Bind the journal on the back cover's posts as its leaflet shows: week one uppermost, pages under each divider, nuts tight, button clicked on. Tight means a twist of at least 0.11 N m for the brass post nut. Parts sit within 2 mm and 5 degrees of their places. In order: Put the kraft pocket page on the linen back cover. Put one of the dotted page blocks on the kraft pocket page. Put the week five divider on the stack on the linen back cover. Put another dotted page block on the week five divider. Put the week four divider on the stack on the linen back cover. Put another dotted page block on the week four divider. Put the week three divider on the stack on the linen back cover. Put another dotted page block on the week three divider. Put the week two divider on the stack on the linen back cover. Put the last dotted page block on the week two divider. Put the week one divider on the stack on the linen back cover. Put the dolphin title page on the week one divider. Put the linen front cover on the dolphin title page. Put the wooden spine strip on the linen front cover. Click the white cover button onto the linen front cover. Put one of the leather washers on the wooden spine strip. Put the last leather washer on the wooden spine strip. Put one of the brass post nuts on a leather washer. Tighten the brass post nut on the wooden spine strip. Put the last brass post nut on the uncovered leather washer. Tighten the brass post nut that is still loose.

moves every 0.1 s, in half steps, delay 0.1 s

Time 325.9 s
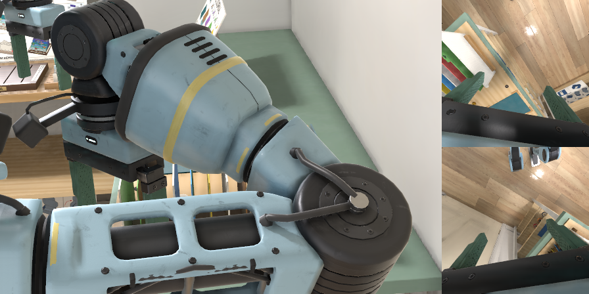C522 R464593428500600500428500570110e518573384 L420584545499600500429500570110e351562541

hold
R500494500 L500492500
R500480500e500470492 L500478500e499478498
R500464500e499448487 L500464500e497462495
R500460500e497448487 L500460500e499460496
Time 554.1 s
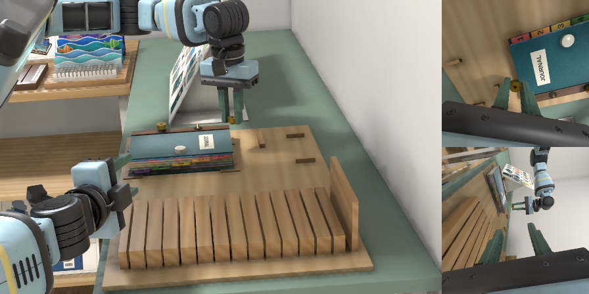C522 R456616519532508594491401511045e393602405 L494631614501600500404501527019e438582671

L424500573500394502500
L437500562500410502500
L467500533500450502500
L492500508
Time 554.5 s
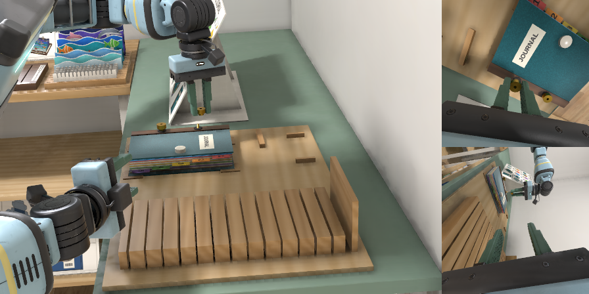C522 R455616519532508594491401511045e393602405 L479631628500600500409500459019e423580681

hold
hold
L502512500
L504524499
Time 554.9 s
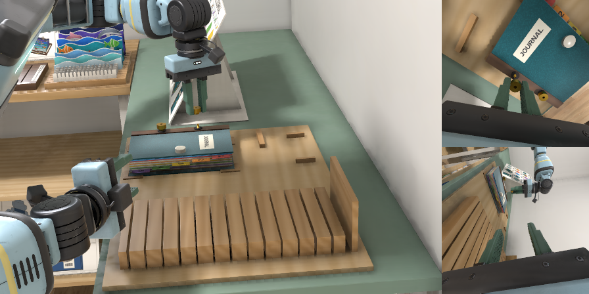C522 R455616519532508594491401511045e393602405 L479631628500600500410500457019e423581681

L502528499
L502522500
L500516500
L500514500
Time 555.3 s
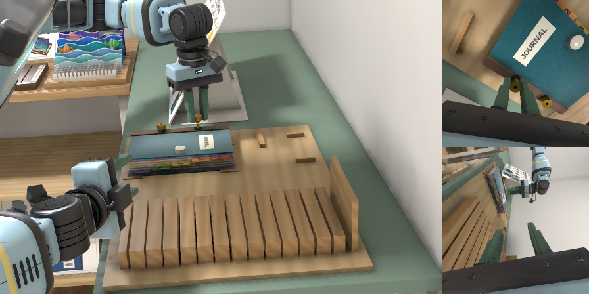C522 R456616519532508594491401511045e393602405 L480636628500600500410500457019e424582680

L500512500
L500510500
hold
hold
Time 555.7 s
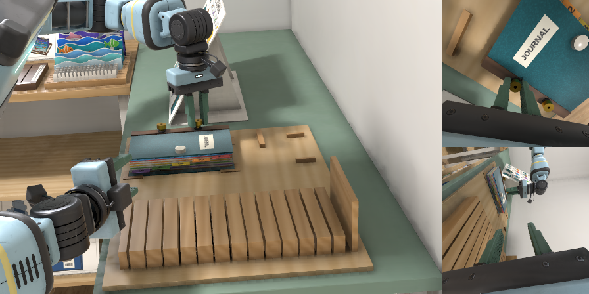C522 R455616519532508594491401511045e393602405 L479638627500600500410500457019e423583680

L500506500500546500500
L500506500500592500500e500494502
L500506500500608500500
L500506500500608500500
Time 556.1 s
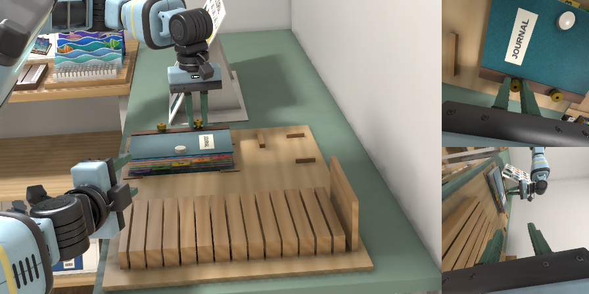C522 R455616519532508594491401511045e393602405 L479638627500600500400500509019e424582680

L500506500500610498500
L500506500500610498500e500494500
L500506500500610500500
L500506500500610500500
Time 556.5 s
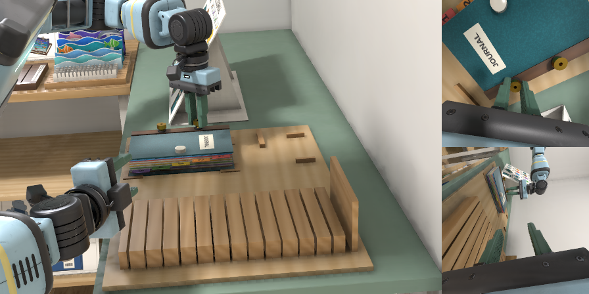C522 R455616519532508594491401511045e393602405 L479638627500600500439500579019e424581680

L500504500500608498500
L500504500502608499500e502494500
L500504500502610500500
L500504500500610500500
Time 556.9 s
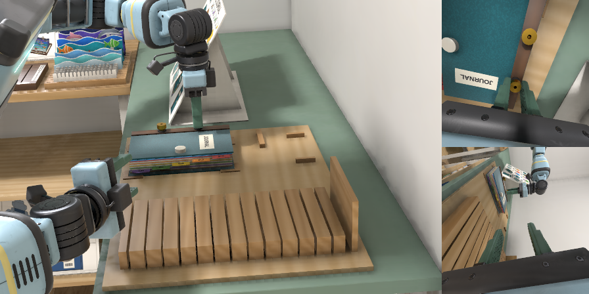C522 R455616519532508594491401511045e393602405 L479638627500600500516500599019e424580681

L500504500500610500500
L500504500500610500500e502496499
L500504500500610500500
L500504500500610498500
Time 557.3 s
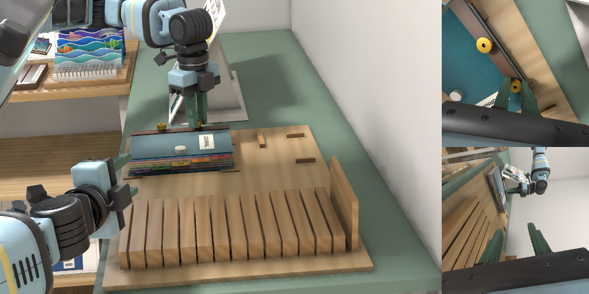C522 R455616519532508594491401511045e393602405 L479638628500600499583500555019e424580681

L500504500502610499500
L500504500502610500500e502494500
L500504500500610500500
L500504500500608500500
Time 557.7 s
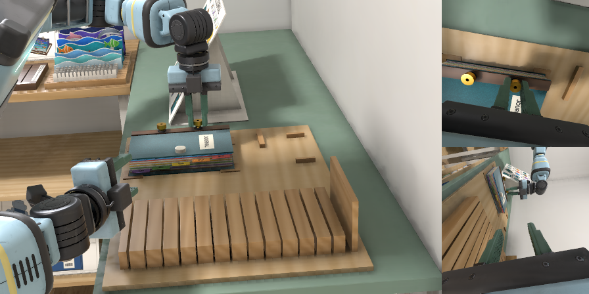C522 R455616519532508594491401511045e393602405 L479638628500600500597500477019e424579681

L500504500500608498500
L500504500500610498500e502494499
L500504500502610500500
L500504500500610500500
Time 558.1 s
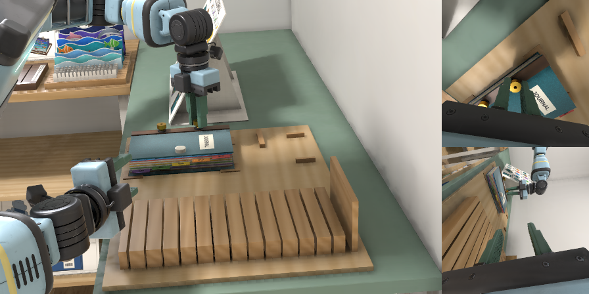C522 R455616519532508594491401511045e393602405 L479638627500600500550500413019e424578681

L500504500500610498500
L500504500500610498500
L500504500500610500500e500492502
L500504500500602500515
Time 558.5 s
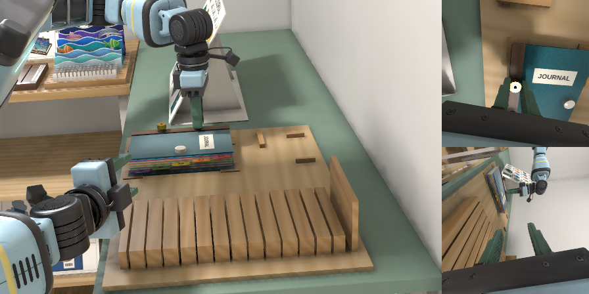C522 R455616519532508594491401511045e393602405 L479638627500600500470500405019e424578681

L500504500500564500509
hold
L500500500500504500500
hold
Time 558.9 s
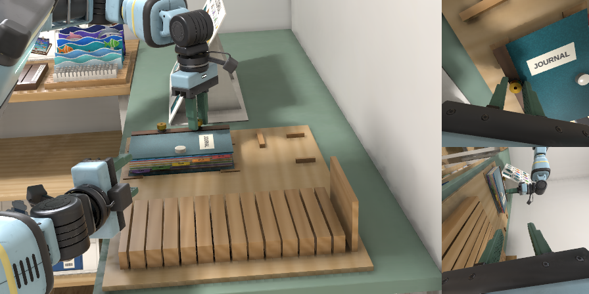C522 R455616519532508594491401511045e393602405 L479639627500600500444499417028e424578681

hold
hold
L500500500500454500500
L500500500500408500500
L500500500500390500500
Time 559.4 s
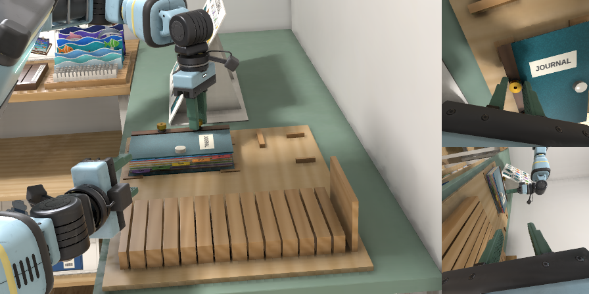C522 R455616519532508594491401511045e393602405 L479639627500600500475500403028e424578681

L500498500500390500500e500498500
L500498500500390500500
L500500500500390500500
L500502500500390502500
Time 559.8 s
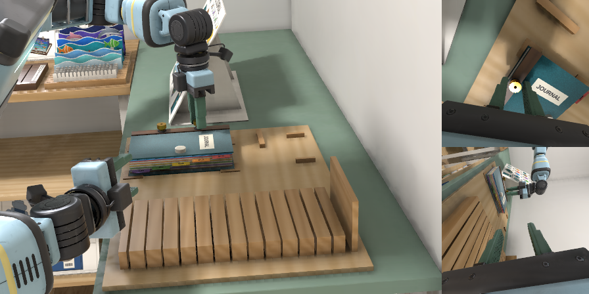C522 R455616519532508594491401511045e393602405 L479639627500600500555500417028e424579681

L500500500500390502500e500498502
L500500500500390500500
L500498500500390500500
L500500500500390500500
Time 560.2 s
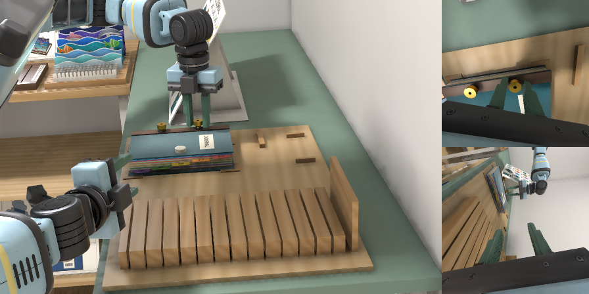C522 R455616519532508594491401511045e393602405 L479639627500600500599500485028e424579681

L500500500500390500500
L500502500498390500500e500496500
L500500500498390500500
L500498500500390502500
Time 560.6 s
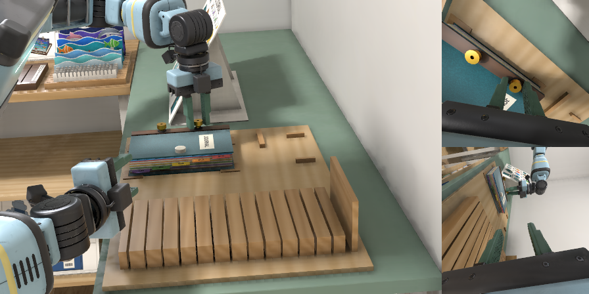C522 R455616519532508594491401511045e393602405 L480639627500600500577500563028e424579681

L500500500500390502500
L500500500500390500500
L500500500500390500500
L500500500500390500500e500498500
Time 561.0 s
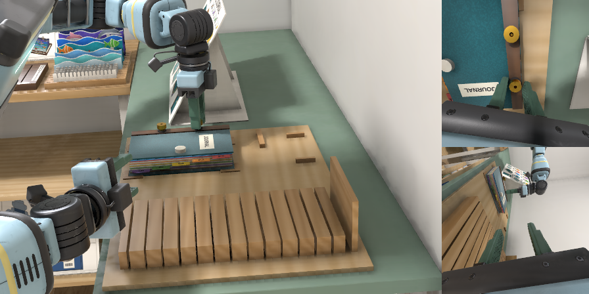C522 R455616519532508594491401511045e393602405 L479639627500600500505500600028e424581680

L500500500500390500500
L500500500498390500500
L500502500498390500500
L500500502500390500500e500500500
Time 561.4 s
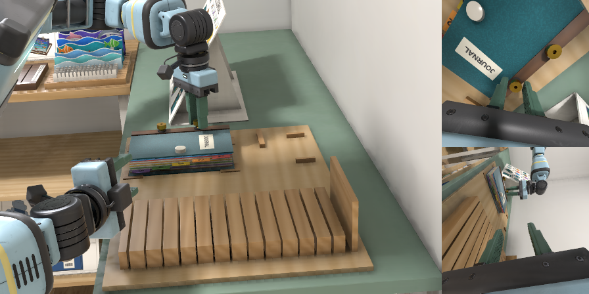C522 R455616519532508594491401511045e393602405 L479639627500600500429500571028e423582680

L500500500500390500500
L500500500500390500500
L500500500498398501472
L500500500498436500500
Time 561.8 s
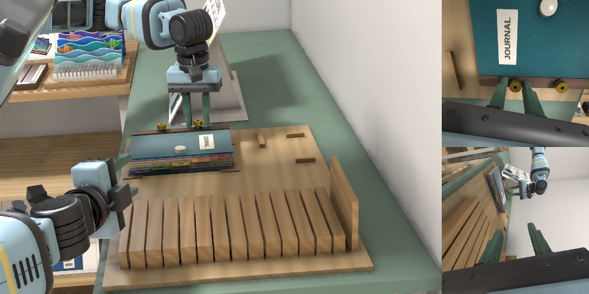C522 R455616519532508594491401511045e393602405 L480639628500600500400500497027e423583680

L500500500500478500500
hold
hold
hold
L500500500500546500500e502492500
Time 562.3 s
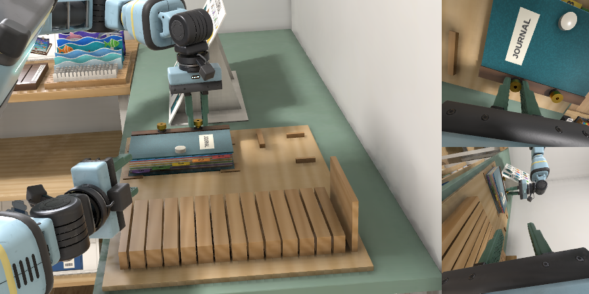C522 R455616519532508594491401511045e393602405 L479639628500600500401500487019e423583680

L500500500500592500500
L500500500500608500500
L500500500500610500500
L500500500500610498500e502494499
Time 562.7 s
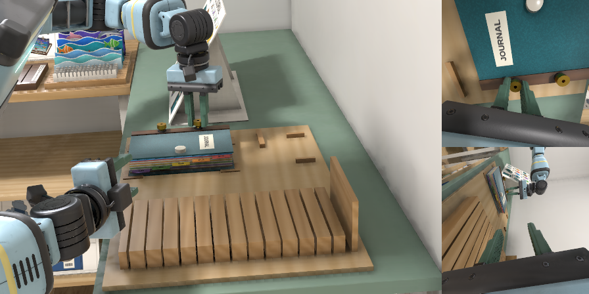C522 R456616519532508594491401511045e393602405 L479639628500600500413500550019e424582680

L500500500500610498500
L500500500500610500500
L500500500500610500500
L500500500500610498500e502494499
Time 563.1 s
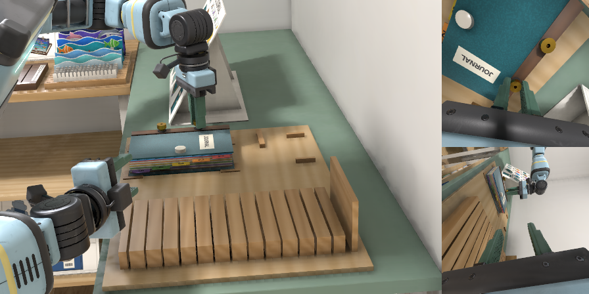C522 R455616519532508594491401511045e393602405 L480639627500600499479500598019e424581680

L500500500500610498500
L500500500502612500500
L500500500502612500500e502494500
L500500500500610498500
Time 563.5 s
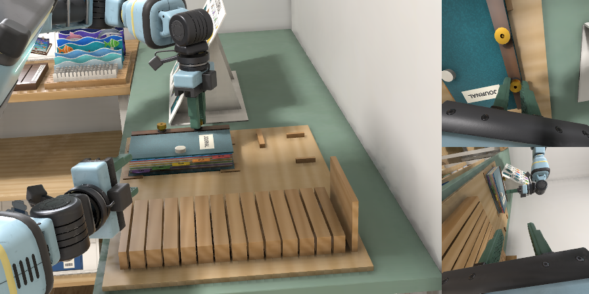C522 R455616519532508594491401511045e393602405 L479639627499600500559500581019e424580680

L500500500500610498500
L500500502500610498500
L500500502500610498500e502492499
L500500500502610499500
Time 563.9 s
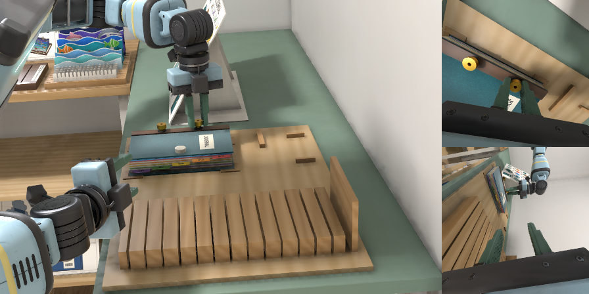C522 R456616519532508594491401511045e393602405 L479639627500600499599500511019e424579681

L502500500502610499500
L502500500500610500500
L502500500500610500500
L502500500500610498500e500492502
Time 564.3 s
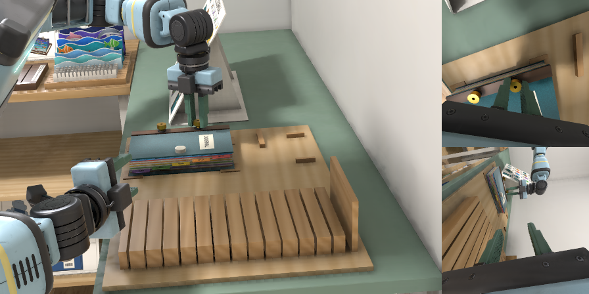C522 R455616519532508594491401511045e393602405 L479639627499600500575500434019e424579680

L502500500500610498500
L502500500500610498500
L502500500500610500500
L502500500500610500500
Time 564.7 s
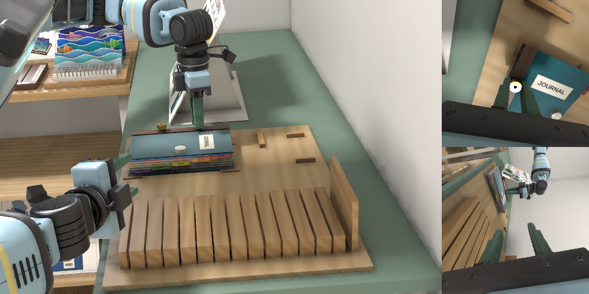C522 R455616519532508594491401511045e393602405 L479639627500600500501500400019e424578681

L502500500500602498514e497492503
L502500500500564498509
L500500500500524500500
hold
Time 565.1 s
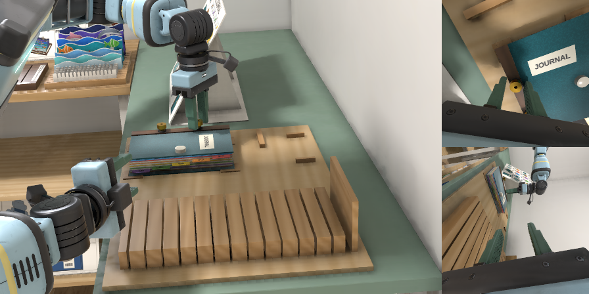C522 R456616519532508594491401511045e393602405 L480639628500600500444500417028e424577681

hold
hold
L500500500500452500500
L500500500500406500500
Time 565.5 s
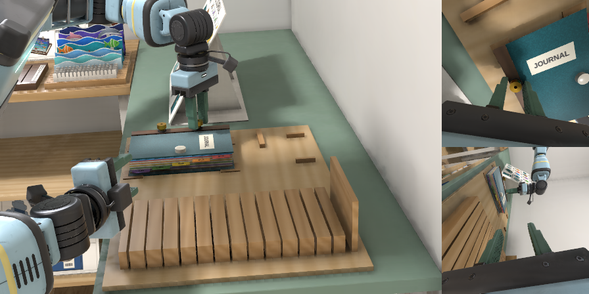C522 R455616519532508594491401511045e393602405 L480639628500600500456500410028e424578681

L500500500500392500500
L500500500500390500500e500498500
L500500500500390500500
L500500500498390500500
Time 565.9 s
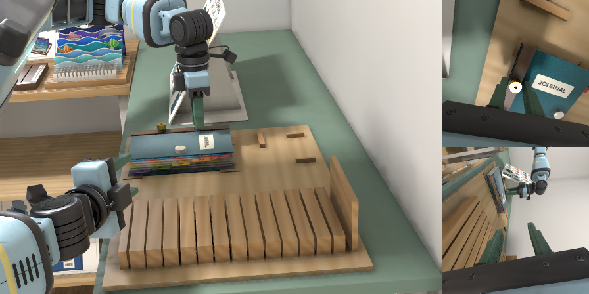C522 R455616519532508594491401511045e393602405 L480639628500600500537500407028e424578681

L500500500498390500500
L500500500500390502500
L500500498500390502500e502496500
L500500500500390500500
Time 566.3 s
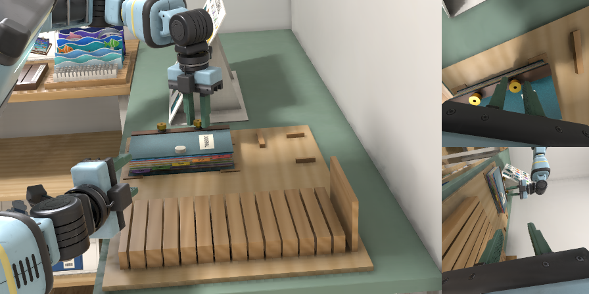C522 R455616519532508594491401511045e393602405 L480639627500600500594500465028e424579681

L500498500500390500500
L498500500500390502500
L500500500500390502500
L500502500500390500500e500500500
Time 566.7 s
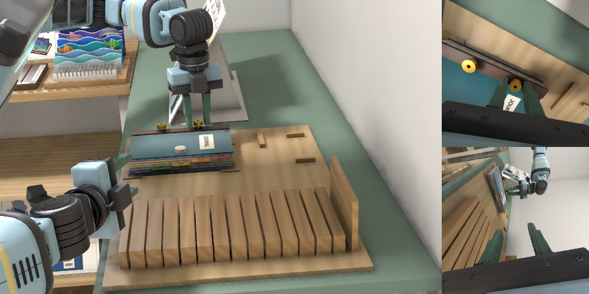C522 R455616519532508594491401511045e393602405 L479639628499600500589501546028e424580680

L500500500500390500500
L500500500500388500500
L500500500498390500500
L500500500498390500500e498500501
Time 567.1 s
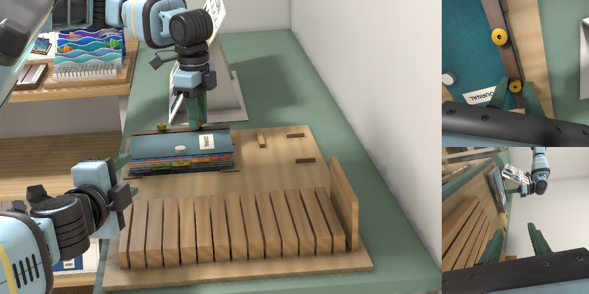C522 R456616519532508594491401511045e393602405 L479639627500600500526500597028e424581680

L500500500500390500500
L500500500500390502500
L500500500500390502500
L500500500500390500500e500500500
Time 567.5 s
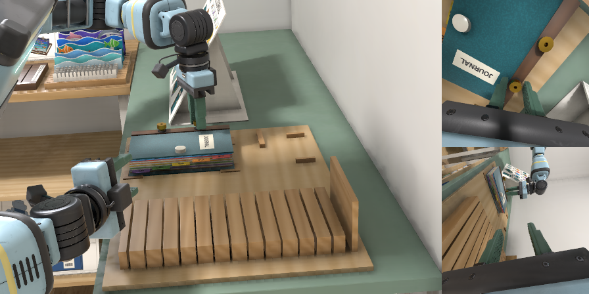C522 R455616519532508594491401511045e393602405 L480639628499600500445500584028e424582680

L500500500500390500500
L500500500500390500500
L500502500500390500500
L500500500498398500500e498500501
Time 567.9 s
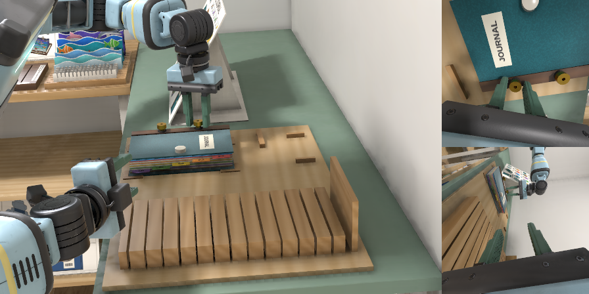C522 R455616519532508594491401511045e393602405 L480639628500600500401500516028e424583680

L500500500498436500500
L500500500500478500500
L500500500
L500500500500500500472
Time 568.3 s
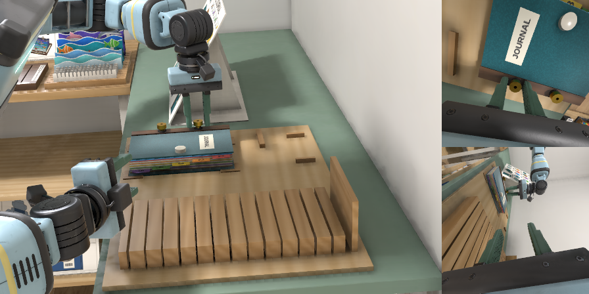C522 R455616519532508594491401511045e393602405 L479639627500600500401500487028e424582680

hold
hold
hold
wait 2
L500500500500546500500
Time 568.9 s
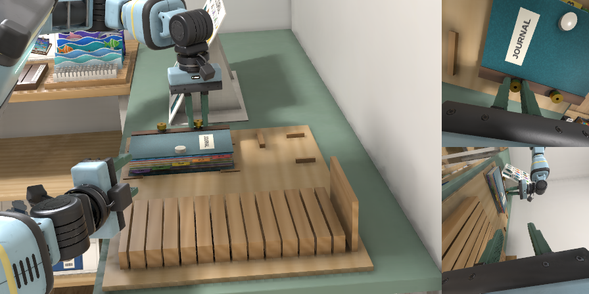C522 R455616519532508594491401511045e393602405 L479639627500600500401500487020e424582680

L500500500500594500500
L500500500500610500500
L500500500500610498500e502492499
L500500500500610498500
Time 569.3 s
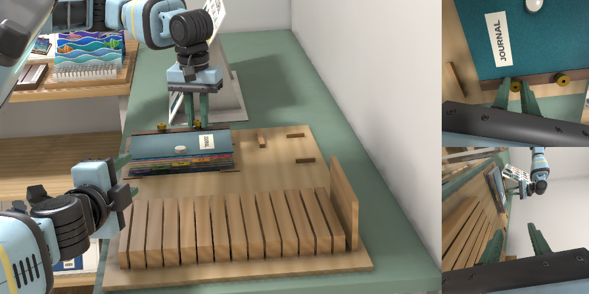C522 R455616519532508594491401511045e393602405 L479639627500600500414500550020e424582680

L500500500500610498500
L500500500500610500500
L500500500500610500500e502492500
L500500500500610498500
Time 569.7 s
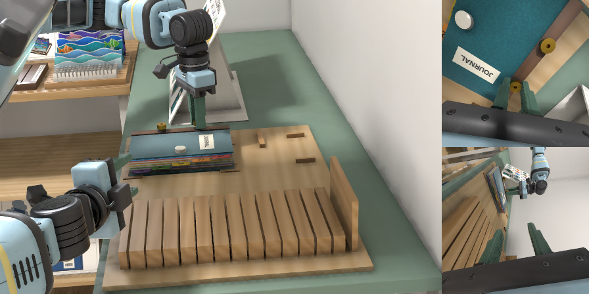C522 R455616519532508594491401511045e393602405 L479639627499600500479500598020e424581680

L500500500500610498500
L500500500500610500500
L500498500500610500500
L500498500500610498500e502494499
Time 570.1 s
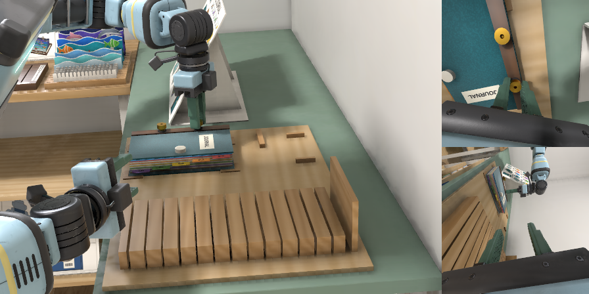C522 R455616519532508594491401511045e393602405 L479639627499600499559501581020e424581681

L500498500500610498500
L500498500500610498500
L500498500500610498500e500492502
L500498500500610498500
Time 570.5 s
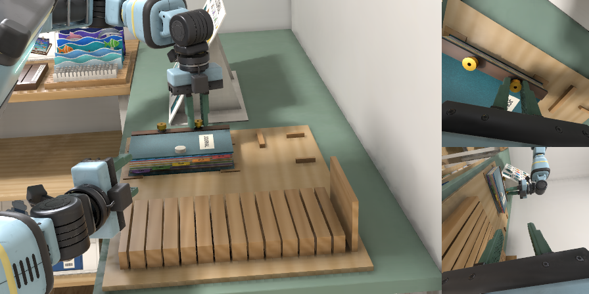C522 R456616519532508594491401511045e393602405 L479639627499600499599501511020e424579681

L500498500500610498500
L500498500500610498500
L500498500500610498500
L500498500500612498500e502492499
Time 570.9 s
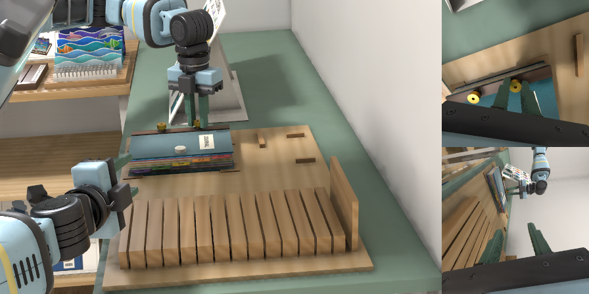C522 R456616519532508594491401511045e393602405 L479639627499600500575500434020e424579681

L500498500500612498500
L500498500500610498500
L500498500500610498500
L500498500500610500500e500492502
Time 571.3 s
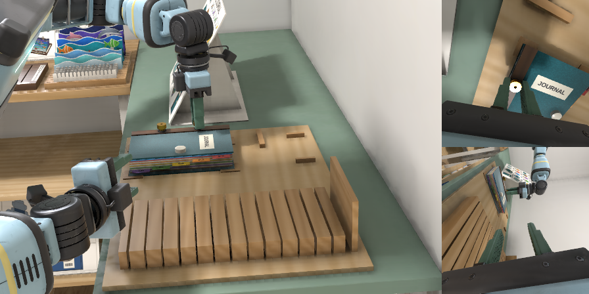C522 R456616519532508594491401511045e393602405 L479639627500600500501500400020e424579681

L500498500500602500514
L500498500500564500508
hold
L500500500500504500500
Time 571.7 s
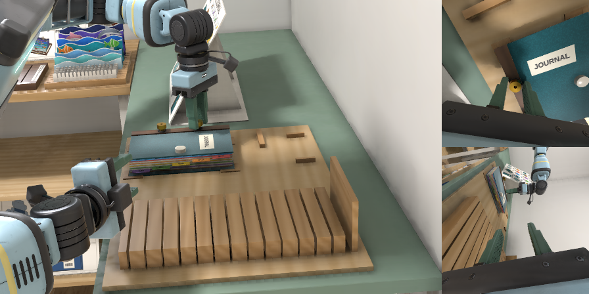C522 R455616519532508594491401511045e393602405 L479639627500600500444500417028e424578681

hold
hold
L500500500500452500500
L500500500500406500500
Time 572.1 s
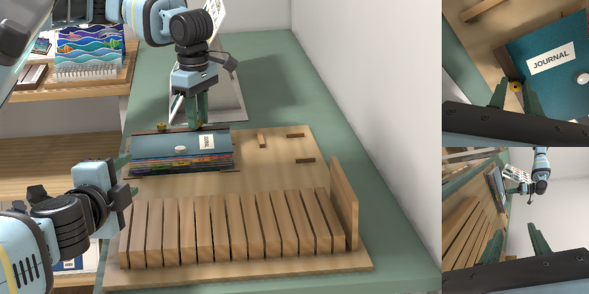C522 R455616519532508594491401511045e393602405 L479639627500600500448500415028e424578681

L500502500500390500500e500500500
L500502500500390500500
L500500500500390500500
L500500500500390500500
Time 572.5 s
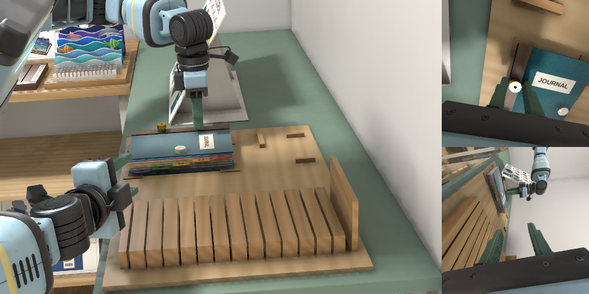C522 R455616519532508594491401511045e393602405 L479639627500600500527500404028e424579681

L500500500498390500500e498500501
L500500500498390500500
L500498500500390502500
L500500500500390502500
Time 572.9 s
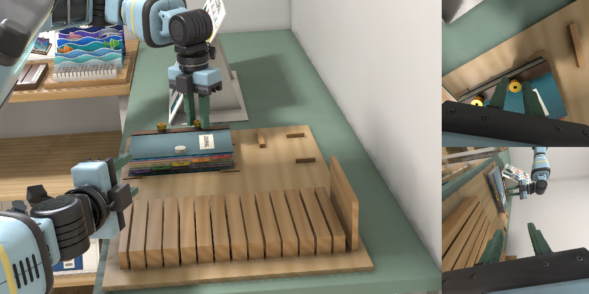C522 R455616519532508594491401511045e393602405 L479639628500600500590500456028e424579681

L500500500500390500500e500500500
L500500500500390500500
L500500500500390500500
L500502500500390502500
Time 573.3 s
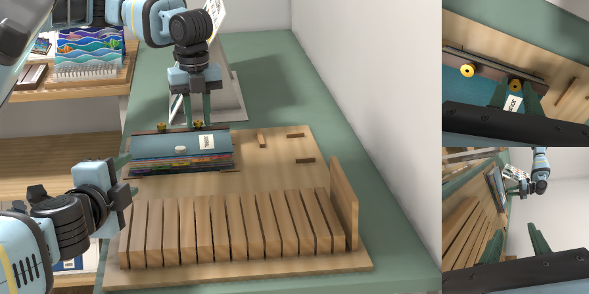C522 R455616519532508594491401511045e393602405 L480639627500600500593500536028e424580680

L500500500498390500500e500498500
L500500500500390500500
L500500500500390500500
L500500500498390500500
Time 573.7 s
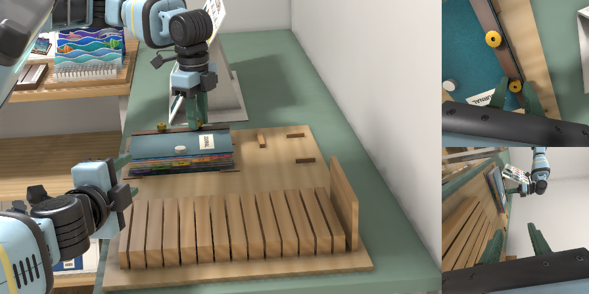C522 R455616519532508594491401511045e393602405 L480639627500600500535500594028e424581680

L500500502498390501500
L500500500500390502500e500496502
L500500500500390500500
L500498500500390500500
